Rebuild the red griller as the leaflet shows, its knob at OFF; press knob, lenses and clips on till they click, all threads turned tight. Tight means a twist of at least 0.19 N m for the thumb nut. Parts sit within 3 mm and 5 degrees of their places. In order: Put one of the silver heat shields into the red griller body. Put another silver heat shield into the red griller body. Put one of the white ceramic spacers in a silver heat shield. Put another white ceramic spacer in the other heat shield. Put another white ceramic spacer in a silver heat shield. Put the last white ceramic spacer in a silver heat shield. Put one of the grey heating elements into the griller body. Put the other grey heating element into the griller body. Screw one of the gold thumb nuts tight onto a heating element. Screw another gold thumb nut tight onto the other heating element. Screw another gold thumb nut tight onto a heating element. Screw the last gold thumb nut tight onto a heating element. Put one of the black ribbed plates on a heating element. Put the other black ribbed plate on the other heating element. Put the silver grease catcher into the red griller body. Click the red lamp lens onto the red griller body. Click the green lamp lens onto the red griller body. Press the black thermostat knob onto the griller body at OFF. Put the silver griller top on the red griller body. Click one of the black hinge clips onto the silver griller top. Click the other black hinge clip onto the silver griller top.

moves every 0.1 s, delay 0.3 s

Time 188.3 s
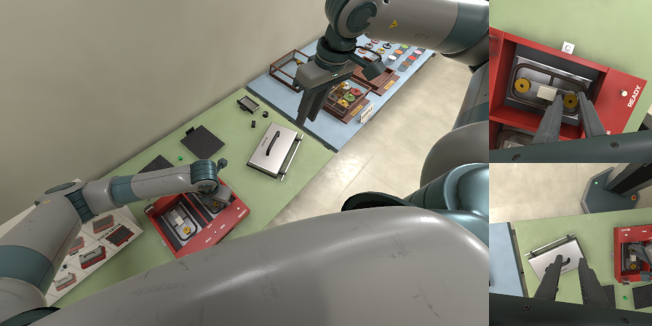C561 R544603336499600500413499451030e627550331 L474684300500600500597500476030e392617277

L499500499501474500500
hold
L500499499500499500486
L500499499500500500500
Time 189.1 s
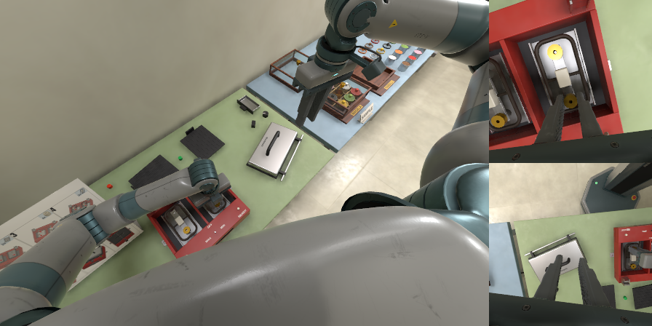C561 R544603336500600500413499451030e627550331 L473684300500600500582500557023e396629266

L500499498500539500500
L500499498500556500500
L500499498500564500500e488468530
L499499498500565501500
L499499498500565501500
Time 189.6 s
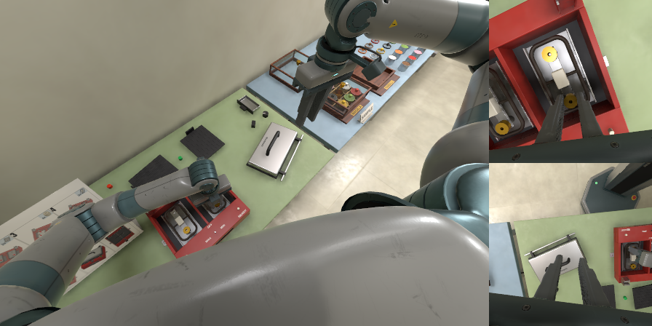C561 R544603336500600500413499451030e627550331 L474684300500600501591500540023e395626269

L499499498500565500500
L499499498500565500500e496466528
L499499498500565500500
L499499498501565501500
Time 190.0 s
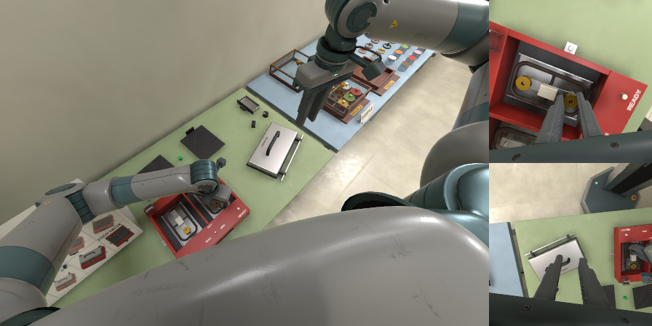C561 R544603336500600500413499451030e627550331 L474684300500600500592500461023e391615279

L499499498501565501500
L499499499501565501500
L499499499500565501500e507465525
L499499499500565501500
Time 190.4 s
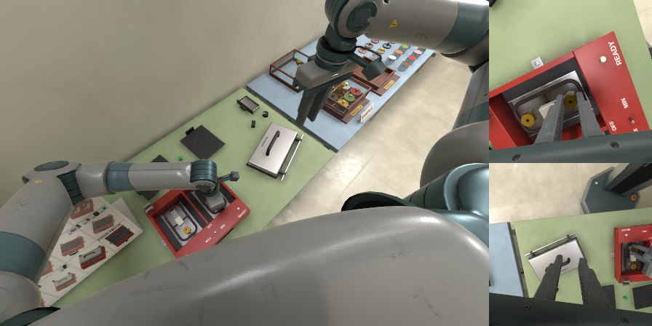C561 R544603336500600500413499451030e627550331 L474684300500600500534500406023e390603289

L499499499501565500500
L499499499501565500500
L499499499501565500500
L499499499501566500500e518463523
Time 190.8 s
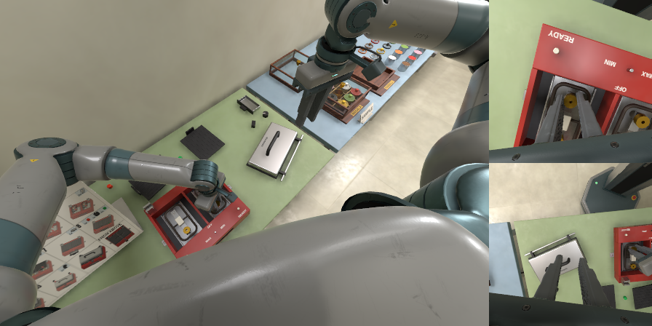C561 R544603336500600500413500451030e627550331 L474684300500600500455500411023e393592297

L500499500501566500500
L500499500501565500500
L500499500501565500500
L500498500501565500500
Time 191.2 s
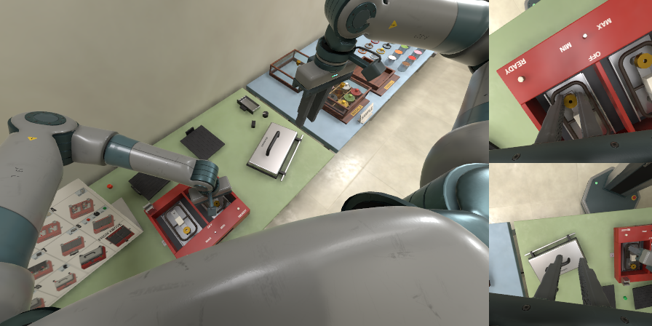C561 R544603336500600500413500451030e627550331 L474684300500600500404500473023e397580305

L500498499501565500500
L501498499501565500500
L501498499501565500500
L501498499501565500500
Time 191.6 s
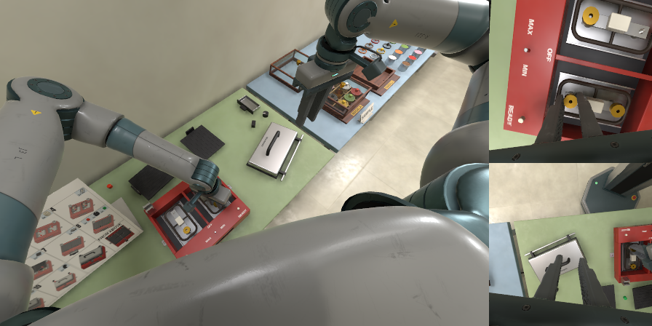C561 R544603336500600500413500451030e627550331 L473684300500600500415500552023e406566312

L501498499501549500500
L501498499501527500500
hold
hold
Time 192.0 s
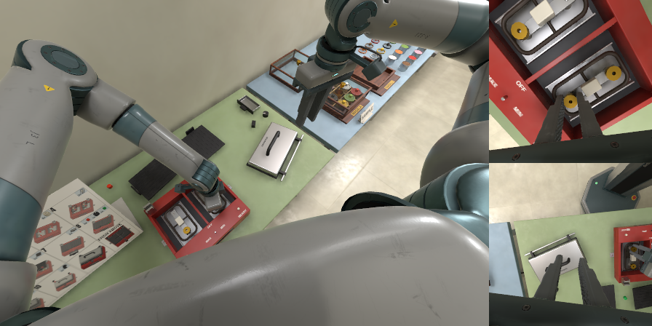C561 R544603336500600500413500451030e627550331 L473684300500600500480500598023e419554317

hold
L501498498500500500510
L501498498500500500507
hold
